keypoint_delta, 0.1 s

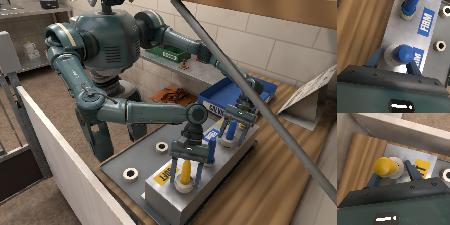R 75 548 409, -12 84 -53, -97 1 23, 63. L 259 548 607, -32 84 -43, -80 0 60, 63. Base. Camera 690, 3 58 81, 100 -5 0

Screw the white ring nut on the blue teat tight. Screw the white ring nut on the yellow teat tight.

R477500501552499525537501471 L481500511520501456557499501 B500500500
